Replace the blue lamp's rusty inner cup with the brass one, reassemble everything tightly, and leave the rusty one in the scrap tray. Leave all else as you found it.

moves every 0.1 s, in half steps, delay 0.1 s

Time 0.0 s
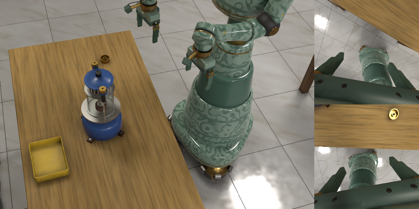C549 R504781593500600499446501584110e493688655 L552780530500600500446500584110e616738563

hold
R502486490500508500500 L509494485500496500500
R503464474500518500500 L521488461500490500500
R504448458502526500500 L532484437500486500500
R503440448502532500460 L541482418500482500500
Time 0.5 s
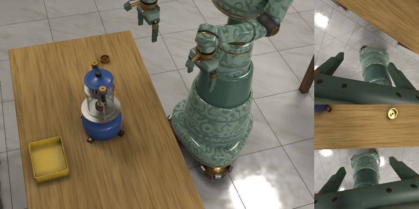C549 R505776590500600499454501589110e493687654 L555779524500600500442500582110e616738562

R504436442500536500460 L547482409500480500500
R504438442500536500460 L547484409498480500500e504496456
R504436442500536500460 L547486409498480500500e507494450
R506438442500534500500 L547486409498480500500e503492448
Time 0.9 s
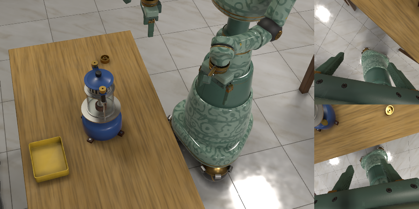C549 R505762577500600500479500598052e493681645 L565775504500600500430500572110e616737555

R504440442500534500500 L547486409500478500500e504490446
R503438442500536500500 L547484409500478500500
R504444444500534500500 L549486409498480500500
R503454450500528502500 L549488409498480500500
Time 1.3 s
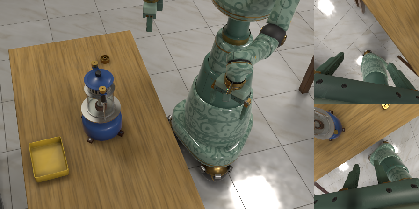C549 R506748564500600500507500600036e495676635 L576773484500600501420499559110e616735543

R504472468500518502500 L543490420498482500500
R502488488 L534494435498486500500
L522496459498490500500
hold
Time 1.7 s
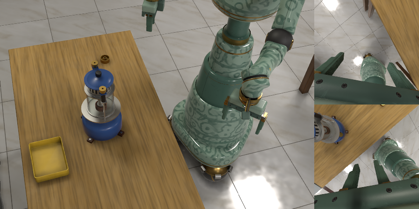C549 R507743558500600500518500598036e498673628 L584771467500600500413500549110e618731530

hold
L500500502
hold
R500498500 L500498500
Re498508502 Le496508497
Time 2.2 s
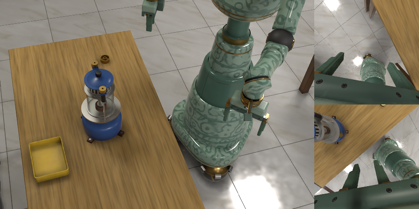C549 R507743558500600500518500598036e498673629 L585771466500600500412500548110e619730529

Re495512503 Le490520498
Re493512503 Le482528501
R500496500e491510503 Le475530502
Re491512503 Le471530503
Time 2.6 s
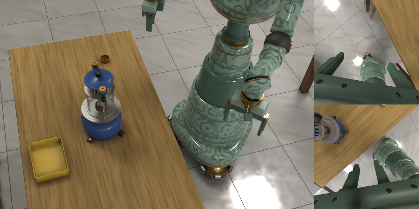C549 R507743558500600500518500598036e497675629 L585771466500600500412500548110e617734529

Re494514501 Le467530502
Re494514501 Le467526502
R500500500e496512501 L502500500e469520502
Re496508499 Le477514502
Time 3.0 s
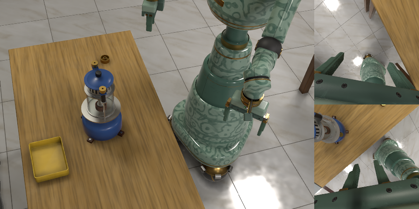C549 R507743558500600500518500598036e496678629 L585771466500600500412500548110e610740530

hold
hold
hold
hold
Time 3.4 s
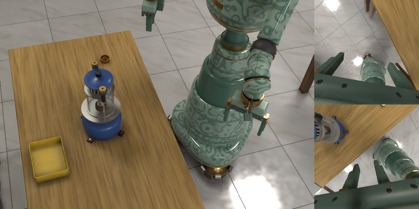C549 R507743558500600500518500598036e495679629 L585771466500600500412500548110e607742530

hold
L502472500500494500500e441484512
L506442501500490500500e387460520
R500500502 L509420508500486500500e369434517
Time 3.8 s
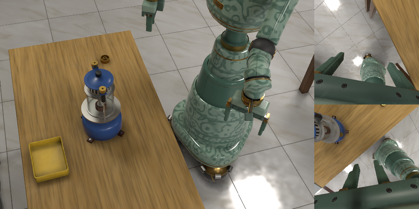C549 R507743558500600500518500598036e495679629 L585769466500600500412500547110e602741531

L512408512500482498500e383418505
L514402513502482498500e403410497
L516400511502482498500e421406488
L516398511502482498500e435408486
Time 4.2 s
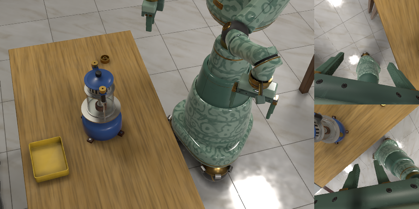C549 R507743558500600500518500598036e495679629 L587750468499600500407499536110e577724533

L514398513500482498500e450408485
L514400513500482498500e460410487
L514400513500482500500e466404488
L512400510500480500500e472400489
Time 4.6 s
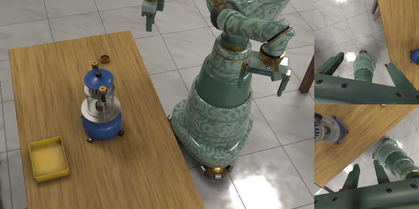C549 R507743558500600500518500598036e495679629 L590727470500600500403500523110e565704529

L513398508502480498500e480398488
L513400508502482498500e487400492
L511404508500484500500e492400499
L511420508500486500500e498416502
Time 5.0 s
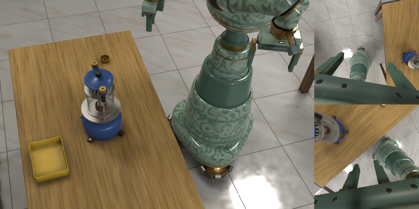C549 R507743558500600500518500598036e495679629 L593705472500600500400500509110e561682527

L509438506500488500500e501430504
L506468503
L502490500
hold
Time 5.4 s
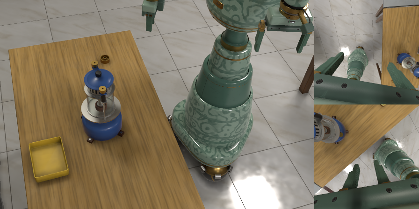C549 R507743558500600500518500598036e495679629 L595691473499600500400499500110e560667528

hold
hold
L502500502
Re498502502 L500504502e500500502
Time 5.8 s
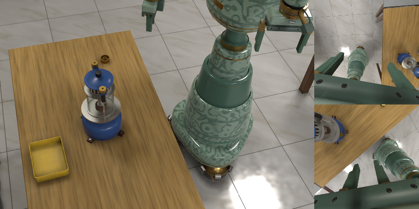C549 R507743558500600500518500598036e495679629 L595691473500600500400500500110e560667528

R500498500 L500508500e497504504
L500510500e497502504
Re498504502 L500510500e498504502
R502498502 L502514502
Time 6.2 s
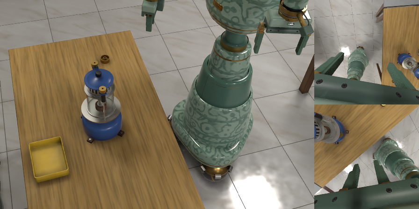C549 R507743558500600500518500598036e495679629 L594693473500600500400500500110e560667529

Re496508501 L502518500e498514500
Re496510501 L500520500e498516500
Re496512501 L500522500e496518499
Re496508499 L500524500e496520499
